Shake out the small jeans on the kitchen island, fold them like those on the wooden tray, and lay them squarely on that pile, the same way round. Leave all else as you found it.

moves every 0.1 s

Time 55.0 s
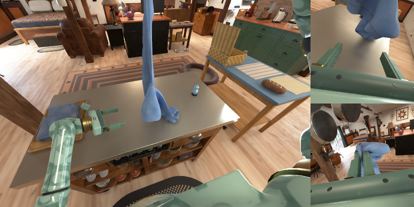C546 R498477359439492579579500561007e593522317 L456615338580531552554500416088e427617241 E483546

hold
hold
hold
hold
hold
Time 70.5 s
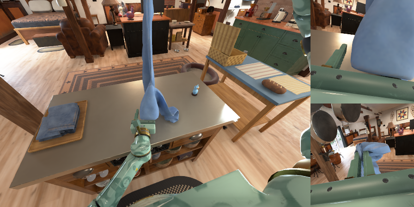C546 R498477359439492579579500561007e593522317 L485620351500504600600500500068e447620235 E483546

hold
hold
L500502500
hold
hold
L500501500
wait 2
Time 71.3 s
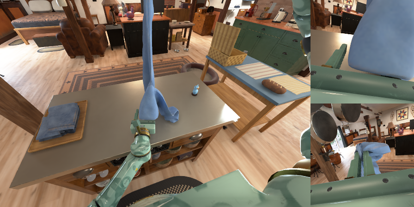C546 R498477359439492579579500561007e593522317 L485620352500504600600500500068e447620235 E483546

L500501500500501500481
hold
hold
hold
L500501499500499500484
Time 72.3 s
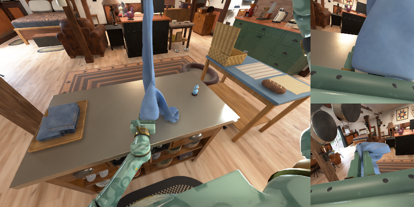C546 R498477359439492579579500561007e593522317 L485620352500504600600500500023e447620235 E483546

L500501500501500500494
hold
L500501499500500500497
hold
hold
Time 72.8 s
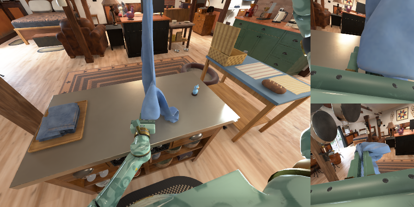C546 R498477359439492579579500561007e593522317 L485619351500503600600500500014e447620235 E483546

hold
L500501500500500500493
L500501500500500500493
hold
hold
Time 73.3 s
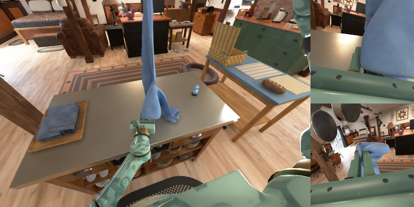C546 R498477359439492579579500561007e593522317 L484619352500504600600500500008e447620235 E483546

hold
hold
hold
hold
hold
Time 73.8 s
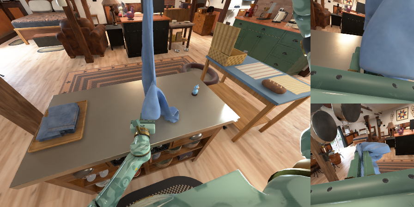C546 R498477359439492579579500561007e593522317 L484619352500504600600500500008e447620235 E483546

hold
hold
hold
hold
hold
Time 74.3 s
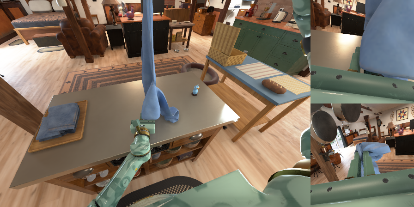C546 R498477359439492579579500561007e593522317 L484619352500504600600500500008e447620235 E483546

hold
hold
hold
hold
hold
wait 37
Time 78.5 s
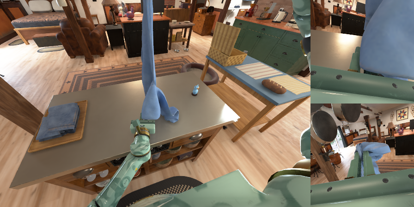C546 R498477359439492579579500561007e593522317 L484619352500504600600500500008e447620235 E483546

R506509501499500500500 L497494498501502507500
R512517503498500498500 L493487496501503514500
R515521504497500497500 L491483495502503517500
R516521504496500498500e516505491 L491484495502503517500
R516521505496500498500e515505491 L491484495502503517500
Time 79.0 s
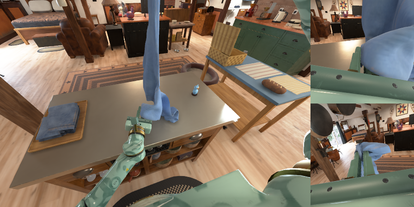C546 R504486361439498579579501561007e599525314 L480612350504502600597525495008e439620236 E483546

R515521505497500497500e515506491 L491484496502503518500
R515521504497500497500 L491484496502503518500
R516522504496500497500 L490485495501503517500
R515521504496500497500 L491485495501503517500
R515521504497500497500 L491484496502503517500
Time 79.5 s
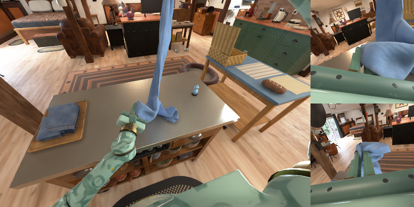C546 R512495364439505579579500561007e608530309 L476604348509502600585552491008e425617239 E483546

R515521505497500497500 L491484496502503517500
R516521505496500497500 L491484495502503517500
R516522504496500498500 L491484495502503518500
R515521504497501498500 L490485496502502517500e474484512
R515521504497501497500 L490485496502503517500
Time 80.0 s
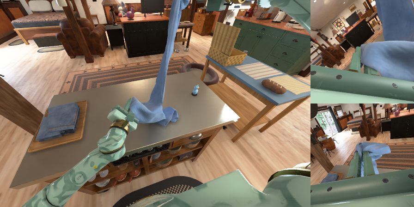C546 R520506366439513578579500561007e615535303 L471595346513503599564576489008e412611244 E483546

R515521504496500497500 L491484496502503517500
R512522503496499497500 L494482496502503517500
R509523502497499497500 L496480497503502516500
R507524502497499498500 L497479498504503516500
R507524502497499498500 L497479499505503516500
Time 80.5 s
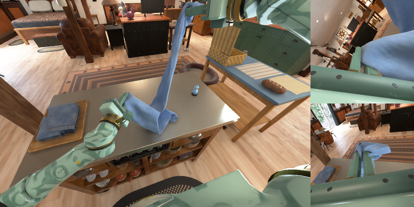C546 R526519368439522576578500562007e619538298 L468584344518502598534594491008e402602249 E483546

R507524501497499497500 L497478498505503516500
R507524501497498497500 L497478498504502516500
R508524501497498498500 L497478498504502516500
R508524501497499498500 L497479498504503516500
R507524501497499497500 L497479498504503516500e483471513
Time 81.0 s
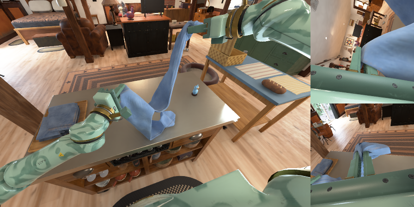C546 R530532369438529573577500564007e623541293 L466572343522501597505600497008e394592255 E483546

R506523502497499497500 L497479498504503517500
R507524502497499498500 L497479499504503517500
R508524502497499498500 L497479498504503516500
R508524501497499497500 L497479498504503516500
R508524501497499497500 L497479498504503516500
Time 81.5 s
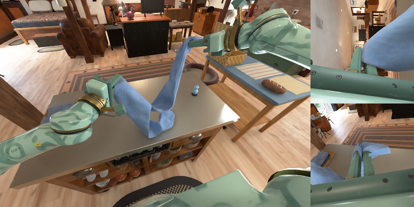C546 R534544370439536570575500566007e625543290 L465560343527502596474597505006e387578260 E483546

R507524501497498497500 L496478498505503516500
R507524501497498497500 L496479498505502516500
R508524501497499498500 L497479498504502517500
R507524501497499498500 L498479499504503517500
R502525500497499497500 L501476501505503517500
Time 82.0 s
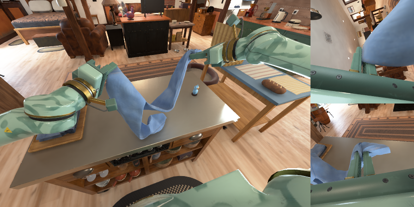C546 R538555371438542567574500568007e627544287 L463550342530503595450586513005e382563262 E483546

R498526499497499496500 L503473503506502517500
R495525498496498496500 L506473504506502516500
R495525497496498497500 L506472505506502516500
R495526497497498497500 L506472505506502516500
R496525497497499496500 L506472504506502517500
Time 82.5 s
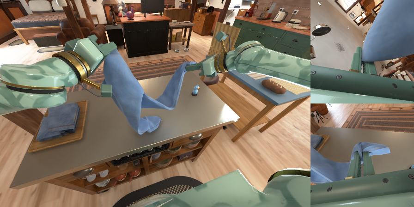C546 R535569370439550562571500570007e625546289 L466533345533503594426562524005e382547266 E483546

R495525497496499496500 L506472504507502517500
R495525497496498496500 L505473504507502516500
R495526497496498496500 L505472505506502517500
R496526497496498497500 L506472504506502517495
R496526497497499497500e497499506 L507472504506502517500
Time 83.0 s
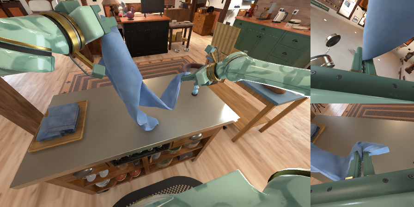C546 R533582369441559556569500572007e623548293 L469518348535503593412534532004e385530267 E483546

R496526497497499496500e496499507 L506473504506502516500
R495524497497498496500e495503508 L505472504507503516500e509464494
R495524497496498497500 L505474504506502516500e508467493
R498515498 L503483502504501510500e506478495
R499507498499500499500
